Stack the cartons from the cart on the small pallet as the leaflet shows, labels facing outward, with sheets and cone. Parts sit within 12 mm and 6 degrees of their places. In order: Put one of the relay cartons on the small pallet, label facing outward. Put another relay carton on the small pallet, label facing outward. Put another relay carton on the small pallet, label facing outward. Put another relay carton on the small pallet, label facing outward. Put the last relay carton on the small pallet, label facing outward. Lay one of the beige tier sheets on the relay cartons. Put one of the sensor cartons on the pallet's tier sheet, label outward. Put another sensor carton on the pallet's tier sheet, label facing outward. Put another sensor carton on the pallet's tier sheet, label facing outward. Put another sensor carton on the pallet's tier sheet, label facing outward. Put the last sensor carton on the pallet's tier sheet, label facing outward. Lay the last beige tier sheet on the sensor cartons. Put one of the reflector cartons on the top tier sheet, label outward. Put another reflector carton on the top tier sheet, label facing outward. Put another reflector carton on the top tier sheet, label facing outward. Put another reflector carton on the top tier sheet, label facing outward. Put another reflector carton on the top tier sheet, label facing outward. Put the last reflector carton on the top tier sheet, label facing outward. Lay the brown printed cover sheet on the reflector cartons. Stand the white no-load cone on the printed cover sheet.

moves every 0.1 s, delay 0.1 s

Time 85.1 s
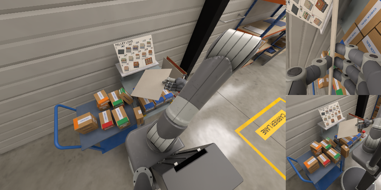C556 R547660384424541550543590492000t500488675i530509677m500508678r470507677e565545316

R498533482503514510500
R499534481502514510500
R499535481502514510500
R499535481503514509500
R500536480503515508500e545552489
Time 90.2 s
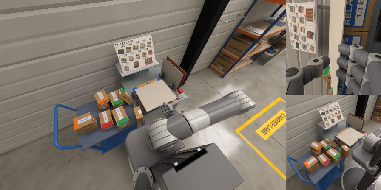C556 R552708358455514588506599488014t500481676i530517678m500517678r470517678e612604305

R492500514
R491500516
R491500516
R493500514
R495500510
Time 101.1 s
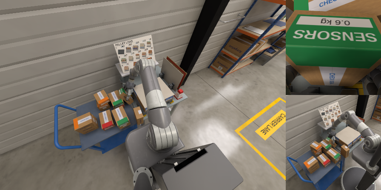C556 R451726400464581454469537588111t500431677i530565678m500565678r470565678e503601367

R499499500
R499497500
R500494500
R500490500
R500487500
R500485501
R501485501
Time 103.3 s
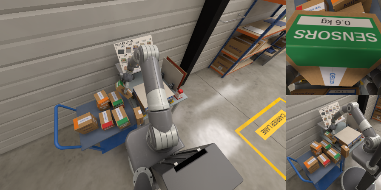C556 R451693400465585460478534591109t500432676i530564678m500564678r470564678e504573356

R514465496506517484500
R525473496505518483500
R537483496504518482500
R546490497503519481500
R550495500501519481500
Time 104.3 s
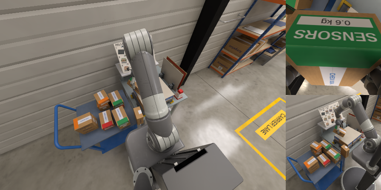C556 R490677401509597478559513580109t500432676i530564678m500564678r470564678e493552337

R543505526491520483500
R541510528491519485500
R536518528492516488500
R530523525494512492500
R521528519496507495500
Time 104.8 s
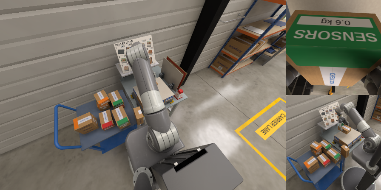C556 R512681414523587456586503551109t500432676i530564678m500564678r470564678e493577355

R513530512498503498500
R505528506
R501524502
R499519500
R500514500
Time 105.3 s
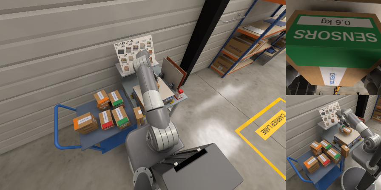C556 R519697420523584451590501544109t500432676i530564678m500564678r470564678e498597364

R500509500
R500504500
R500500500
R500499500
hold
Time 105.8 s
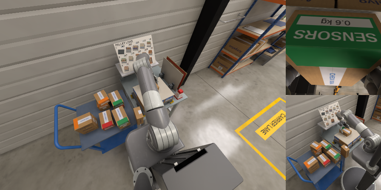C556 R519702420524584451590501545109t500432676i530564678m500564678r470564678e498600365

hold
R500500499500500500500t500511501i500493501m500492501r500492501
Rt500501500i500500501m500500501r500500501
Rt500499500i500502500m500502500r500502500
Rt500498500i500502500m500502500r500502500
Rt500497501i500503500m500503500r500503500
Rt500493500i500507500m500507500r500507500
Rt500493500
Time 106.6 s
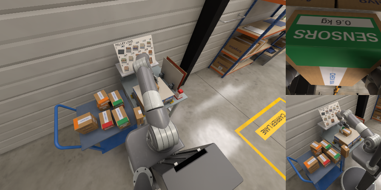C556 R519702420524584452590500545116t500428676i530567678m500567678r470568678e498599365

Rt500497500
Rr500501500
Rt500501500
R500497500t500497500i500504500m500504500r500504500
R500493500
R500484500
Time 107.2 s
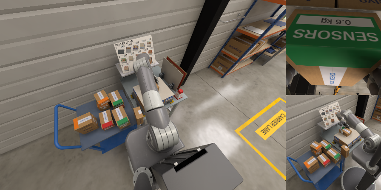C556 R519702420524584451590501545128t500423676i530574678m500574678r470574678e498599365

R500473500
R498466499
R496465496501500500500
R490471488502500501500
R482479480503500502500
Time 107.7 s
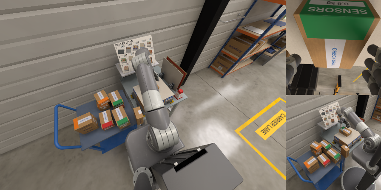C556 R518687419524585452590500545134t500420676i530577679m500577678r470577678e497589362

R473488470504500502500
R465495462506500503500
R460498456508499504500
R457498452508499504500
R455498451508500504500
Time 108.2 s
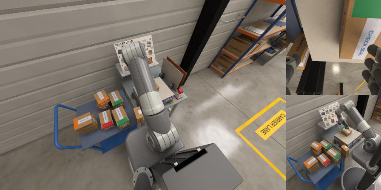C556 R502682402519590462589500545134t500420676i530577679m500577678r470577678e488565346

R455499451508500504500
R456499450508499505500
R456499450508499505500
R455500450509500505500
R455501450509500505500
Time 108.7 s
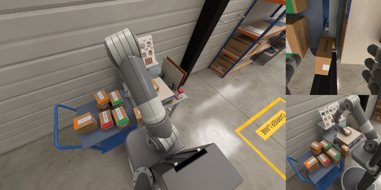C556 R477681375512597477589500546134t500420676i530577679m500577678r470577678e482546321

R456506451508499505500
R456516451508499505500
R458527454507500504500
R463537460507500504500
R472541468505499504500
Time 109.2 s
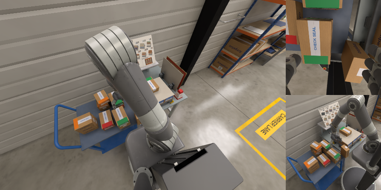C556 R455687351504600492588500547134t500420676i530577679m500577678r470577678e477539303

R482539478503499503500
R490531488502500502500
R496521496
R499511500
hold
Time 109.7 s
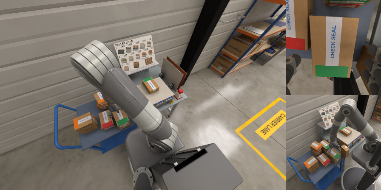C556 R443707338500600499588500547134t500420676i530577679m500577678r470577678e466547305

R500501500
R500500500
hold
hold
R501504500
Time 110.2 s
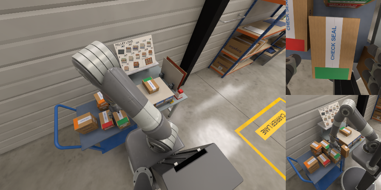C556 R443708338500600499588500547134t500420676i530577679m500577678r470577678e465548306

R501510500
R501520500
R500528500
R500530500
R500527500
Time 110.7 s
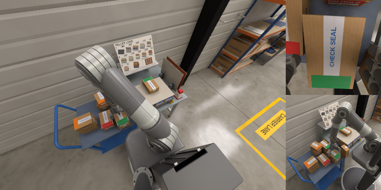C556 R443718338500600499588500548134t500420676i530577679m500577678r470577678e461554311

R500519499
R500511500t500505500i500497500m500497500r500496500
R500505500t500513500i500489500m500489500r500489500
Rm500489500r500489500
Ri500489500m500489500r500489500
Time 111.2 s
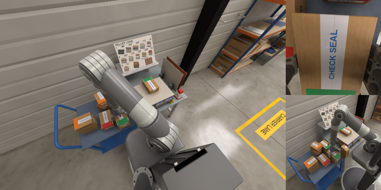C556 R443725338500600499588500547120t500428676i530570679m500570678r470570678e458561317

Rt500493500i500489500m500489500r500489500
Rt500494500i500501500m500501500r500501500
Rt500506501i500499500m500499500r500499500
Rt500520502i500497501m500497501r500496501
Rt500525502i500489501m500489501r500489501
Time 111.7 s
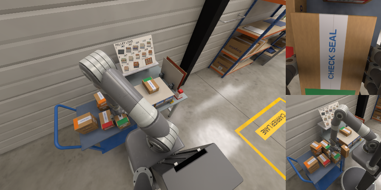C556 R443725338500600499588501547115t500427677i530565678m500565678r470565678e458561317

Ri500488500m500487500r500487500
R501499501t500522500i500484500m500483500r500483500
R501497501
R501495500t500523500m500485500
R500492500
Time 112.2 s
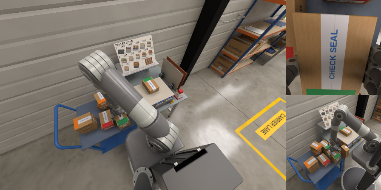C556 R444725338500600499588500547109t500431677i530563679m500563678r470563678e458561317

R500490500
R500488500
R500486500
R500489500
R500493500
